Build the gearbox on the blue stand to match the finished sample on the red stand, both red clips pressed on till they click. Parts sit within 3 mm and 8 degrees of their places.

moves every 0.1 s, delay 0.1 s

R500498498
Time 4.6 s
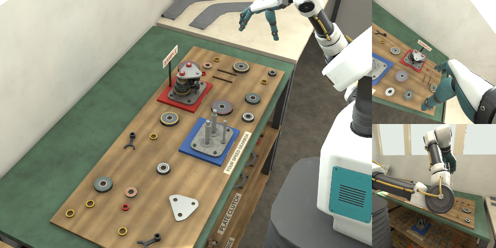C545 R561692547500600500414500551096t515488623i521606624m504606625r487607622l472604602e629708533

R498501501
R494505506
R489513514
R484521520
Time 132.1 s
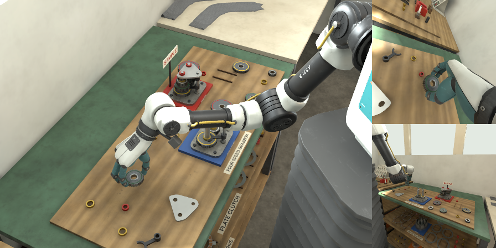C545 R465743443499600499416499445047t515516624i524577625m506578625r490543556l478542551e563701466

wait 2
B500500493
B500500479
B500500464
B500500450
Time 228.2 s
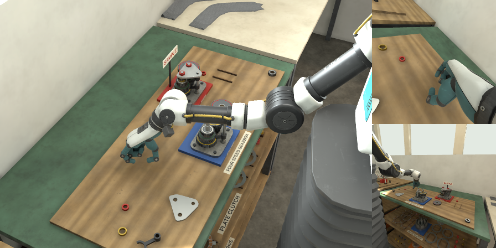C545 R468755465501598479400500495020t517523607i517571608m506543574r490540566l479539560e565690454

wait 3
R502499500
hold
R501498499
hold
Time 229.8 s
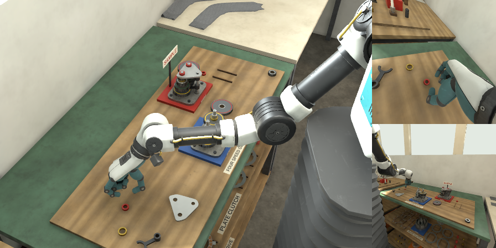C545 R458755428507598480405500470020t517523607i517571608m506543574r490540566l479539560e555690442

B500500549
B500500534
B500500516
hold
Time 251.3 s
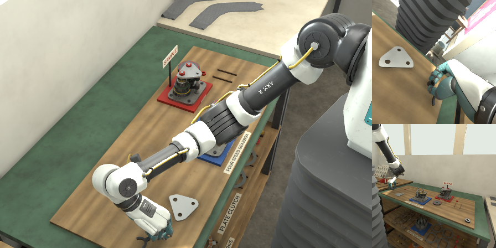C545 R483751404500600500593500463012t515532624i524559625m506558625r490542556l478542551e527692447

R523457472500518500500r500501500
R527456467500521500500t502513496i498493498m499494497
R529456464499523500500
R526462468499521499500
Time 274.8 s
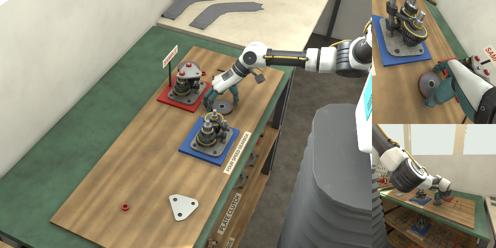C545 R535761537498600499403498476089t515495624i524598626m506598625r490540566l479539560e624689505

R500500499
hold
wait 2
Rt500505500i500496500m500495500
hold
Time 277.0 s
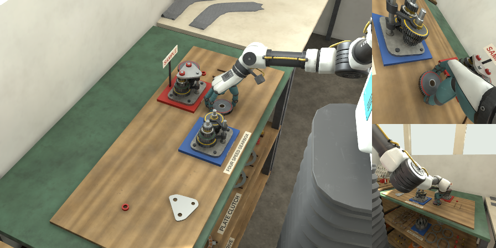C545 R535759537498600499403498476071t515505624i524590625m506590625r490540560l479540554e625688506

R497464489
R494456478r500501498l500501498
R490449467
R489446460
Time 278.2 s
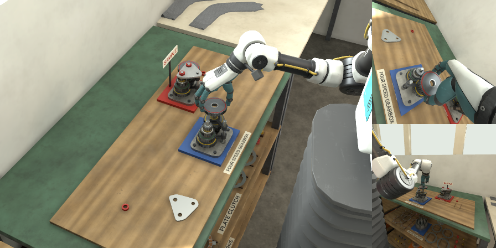C545 R525730502498600499403498477070t515505624i524590625m506590626r490542556l478541551e626696494

hold
hold
hold
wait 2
R500503499
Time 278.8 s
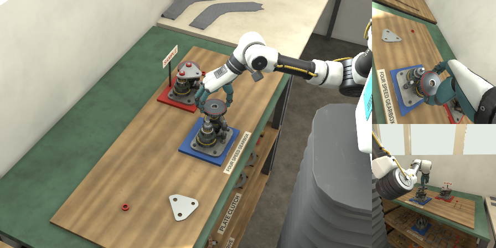C545 R525730503498600500403498476070t515505624i524590625m506590626r490542556l478541551e626696494

R500509499500501499500
R501512499
R500511498
R500511499501500500500
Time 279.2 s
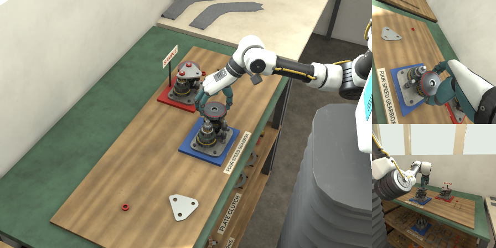C545 R525734503499600499403499477070t515505624i524590625m506590626r490542556l478541551e625698492

R500510499
R500506499
hold
hold
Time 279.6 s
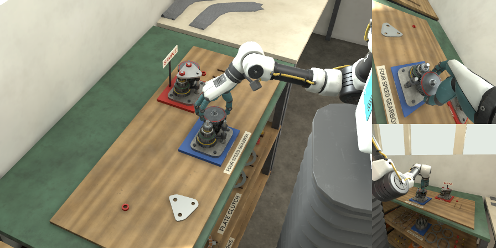C545 R525739503499600500403499477071t515504624i524590625m506590626r490542556l478541551e625699489

hold
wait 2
R500499498t500517499i499492500m500491499
Rt500506500i500497500m500497500
Rt500499500i500501500m500501500
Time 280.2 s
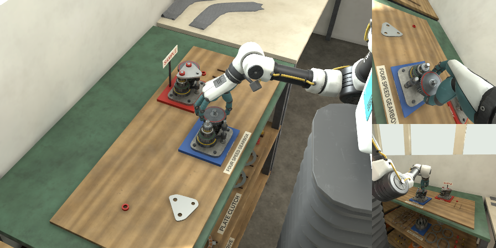C545 R525739503499600500403499477073t515503624i524590625m506590626r490542556l478541551e625699489

Rt500497500i500503500m500503500
Rt500496500i500505500m500505500
Rt500495500i500506500m500506500r500500503l500500503
Rt500497500i500502500m500503500r500499504l500499503
Rr500498507l501498506
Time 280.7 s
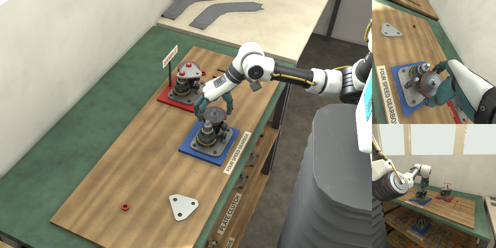C545 R525739502499600500403499477084t515498624i524596625m506596626r490542559l478541553e625699489

R500497500t500501500i500499500r500499504
R500491500r500500503l500500503
R500483499r500500502l500500502
R502473498500502500500r500500502
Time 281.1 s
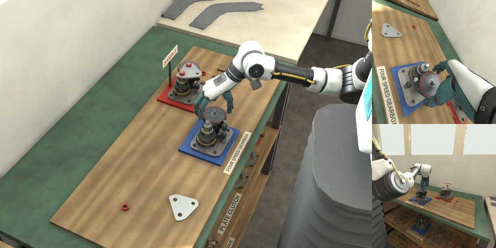C545 R525736503499600500403499477082t515498624i524595625m506596626r490541564l478540558e625698491

R504467497500505500500r500500502
R510477495500510500500l500500501
R512491494500514500500r500499501
R510500495500510500500
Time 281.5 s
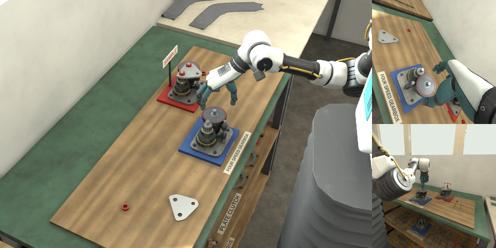C545 R529727501498600500401498490082t515498624i524595625m506596626r490541566l478539559e630697493

hold
Rl501500500
hold
hold
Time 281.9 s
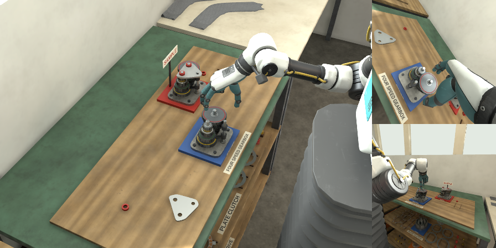C545 R530727501498600500400498493082t515498624i524595625m506596626r490540566l479539560e631697492

hold
hold
R499498498
hold
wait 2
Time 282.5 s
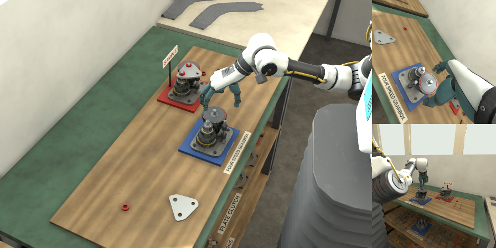C545 R530727501498600500400498493082t515498624i524595625m506596626r490540566l479539560e631697491

B500500502
B500500511
B500500523
B500500537
B500500549
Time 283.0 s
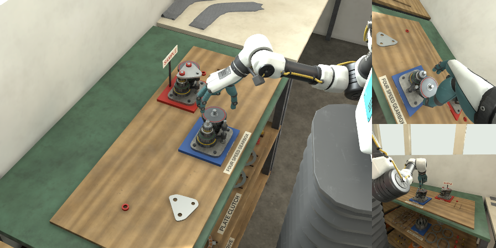C545 R524727496498600500401498487082t515498624i524595625m506596626r490540566l479539560e626697492

B500500558
B500500567
B500500574
B500500579
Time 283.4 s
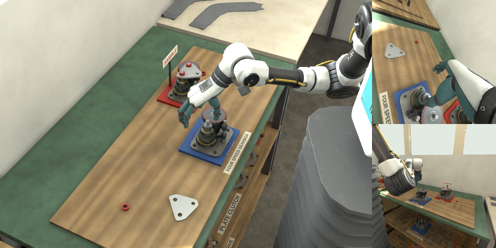C545 R509727478498600500405498469082t515498624i524595625m506596626r490540566l479539560e610697494

B500500580
B500500580
B500500577
R500499499 B500500573
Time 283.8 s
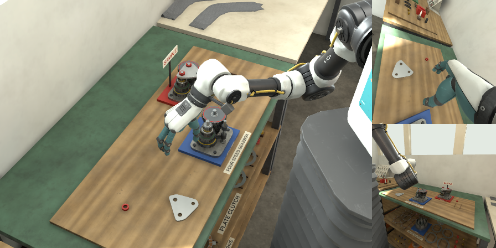C545 R496727453499600500415498448082t515498624i524595625m506596626r490540566l479539560e590697491

B500500567
B500500558
B500500548
B500500537
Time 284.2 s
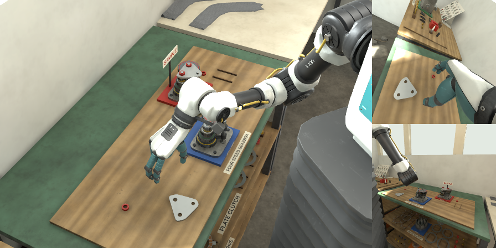C545 R489727433499600499425499434082t515498624i524595625m506596626r490540566l479539560e576697487

B500500524
B500500510
hold
hold
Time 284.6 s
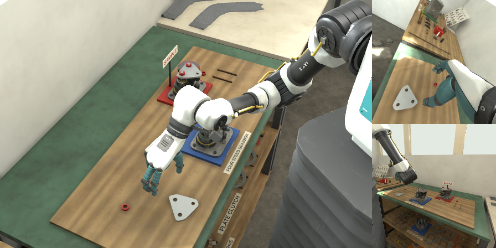C545 R488727428499600499428498431082t515498624i524595625m506596626r490540566l479539560e572697485

R503504500500503500500 B500500500
R506510501500507500500
R511518503500512500500
R515525504500516500500
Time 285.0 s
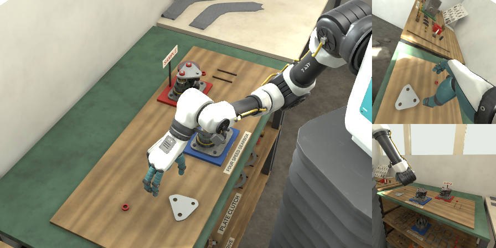C545 R490731429499600499422498437082t515498624i524595625m506596626r490540566l479539560e577699483

R519534506500520500500
R521539507500522500500
R519536506501520500500
R515530505501517500500
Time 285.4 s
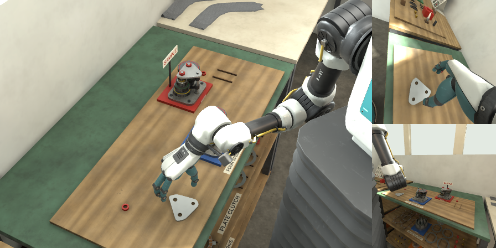C545 R498746431499600499408499462082t515498624i524595625m506596626r490540566l479539560e594704472

R510520503501511500500
R506512501500507500500
R503505500
hold
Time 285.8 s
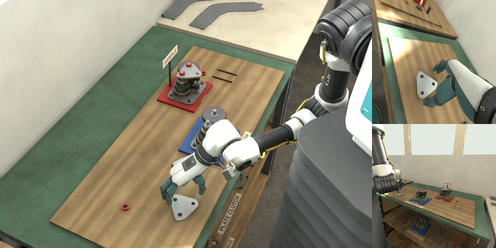C545 R501752432499600499404499473082t515498624i524595625m506596626r490540566l479539560e600704468

hold
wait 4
R498499498
hold
hold
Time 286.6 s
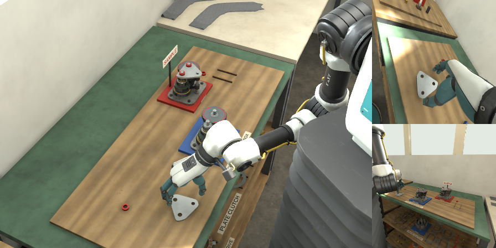C545 R501752432499600499404499473082t515498624i524595625m506596626r490540566l479539560e599705468

hold
R500504499501501501500t500497500i500503500m501502500
R500509498501502501500
R500514498m500502500
R499515499
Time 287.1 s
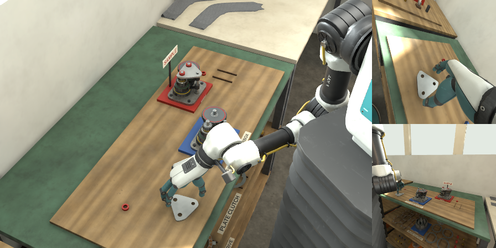C545 R501755432498600500403498475087t515496624i524598625m507598626r490540566l479539560e600705466

R500514499
R500511499
R500506499
R500503499
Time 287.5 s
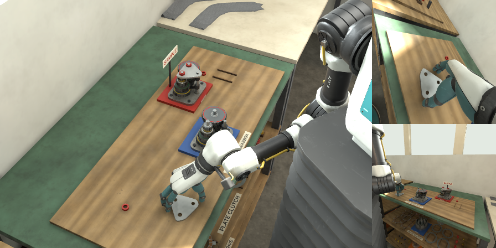C545 R501761432498600500403498475088t515495624i524598625m506598626r490540566l479539560e600705465

hold
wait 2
Rt500506500i500495500m500496500
hold
Rt500506500i500495500m500496500
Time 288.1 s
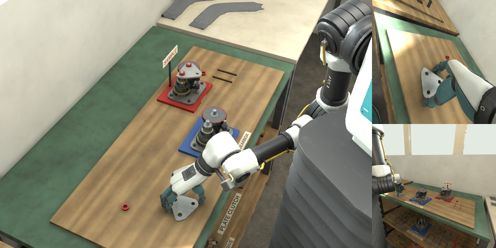C545 R501761432498600500403498475082t515499624i524595626m506596626r490540566l479539560e600705465

Rt500501500i500495500m500495500
Ri500495500
Ri500495500m500495500
Ri500501500m500495500
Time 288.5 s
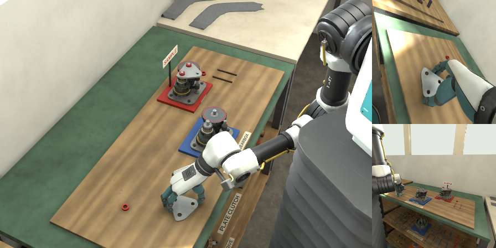C545 R501761432498600500403498475074t515500624i524590625m506589626r490540566l479539560e600705465

Ri500501500m500495500
Rt500510501i500496500m500497499
Rr500500499l500500499
Rr500501498l500500498
Ri500497500m500497500
Ri500497500
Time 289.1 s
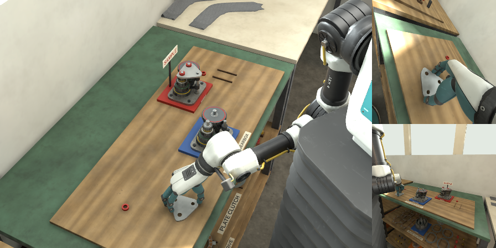C545 R501761432498600500403498475068t515504625i524586625m506587625r490541564l479539558e600705465

Rt500508500i500497500r500500499
Ri500497500
hold
Rt501509500i500497500m500497500
Rt501510500i499496500m500496500r500500499l500500499
Rt501511500
Rt501511500i500497500m500495500
Rt501510500i500496500
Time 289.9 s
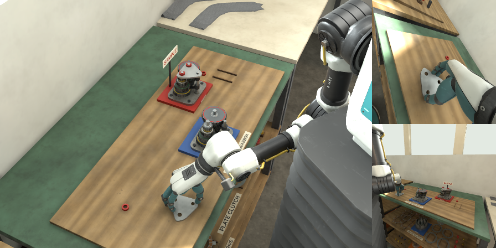C545 R501761432498600500403498475060t515510625i523583625m506585625r490540563l479539557e600705465

Rt501510499m500495499r500501499l500500499
Rt501512499i500495500m500494499
Rt501513499
Rt501514499i499494500m500493499r500500499
Rt501515499m500492499l501501499
Rt501517499i499493500
hold
R500499499t501519498i500492499m500491498r500500499
R500495499t501520498m500490498
R500486499t502521498i499490499m500489498l500500499
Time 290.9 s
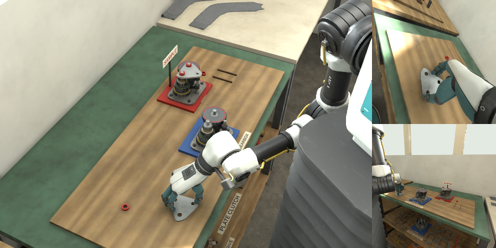C545 R501760432498600500403498475059t515510625i524582626m506585625r490541561l479540555e600705465

R499477500500501500500t502522497
R497466504500503500500t502524497m500488498r500500499
R494457509500506500500t502525497i499489499
R490447514500509500500t502526496i499488499m500487497
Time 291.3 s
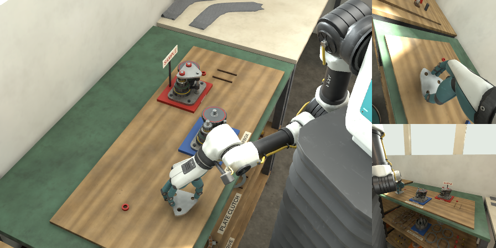C545 R500750433498600500403498478059t514510625i524582626m506585625r490541560l479540554e598704469

R488442516500511500500
R488447514500511499500t503528495i499487498m500486497r499501499l500500499
R491460510500508499500t503529495m500485497
R495477505500505500500t503531494i499486498
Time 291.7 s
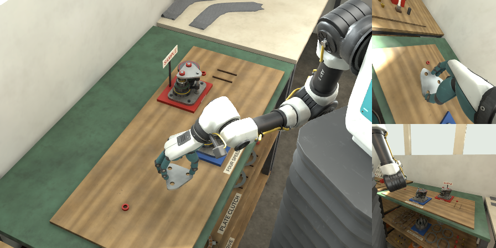C545 R496729440499600499400499492059t514510625i524582625m507585625r490542559l478540553e588702479

R499491501t503532494m499484497r500500499
Rt503533493i498485498m499483496
hold
Rt504535492i499484498m499482496l500501499
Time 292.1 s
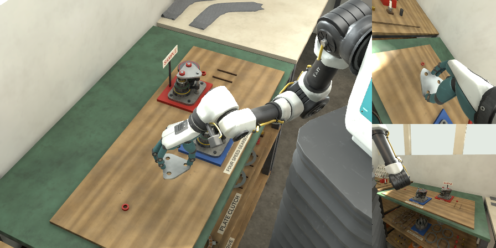C545 R495726441498600499400498495059t513510625i524582625m506585625r490542558l478540553e588701480

B500500497
Rt504537491i499482497m500481495r500501499 B500500487
Rt504538491 B500500472
Rt504539490i498481497m499480495 B500500457
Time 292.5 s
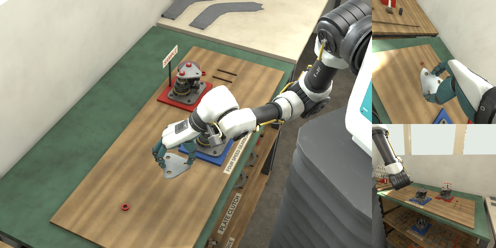C545 R496726444498600500400498497059t513511625i524582625m507585625r490542558l478541552e590701480

Rt505540490m499479495r500500499 B500500444
Rt505541489i498480497 B500500435
Rt505543489m499478495l500500499 B500500428
Rt505544488i498479497 B500500424
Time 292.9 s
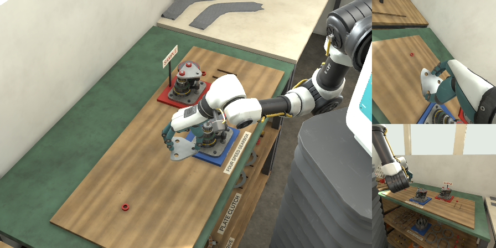C545 R503726462498600500401498514058t513511625i524582625m506585625r490542557l478541552e604701483

B500500424
B500500428
B500500436
B500500446
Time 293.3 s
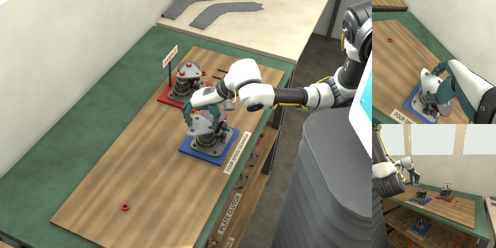C545 R517726483498600500406498534058t513511625i523582626m506585626r490542557l478541551e619701482

B500500459
B500500473
hold
hold
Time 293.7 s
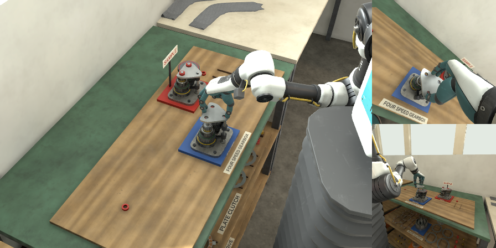C545 R526726493498600500410498544058t513511625i523582626m506585626r490542557l478541551e626701481

hold
R500502501 B500500499
R501505502
R502506503
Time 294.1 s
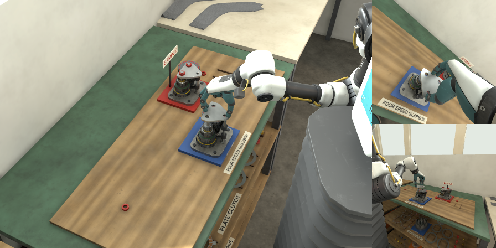C545 R526727493498600500410498544058t513511625i523582626m506585626r490542557l478541551e626701482

R501505501500501500500
R500503500
hold
hold
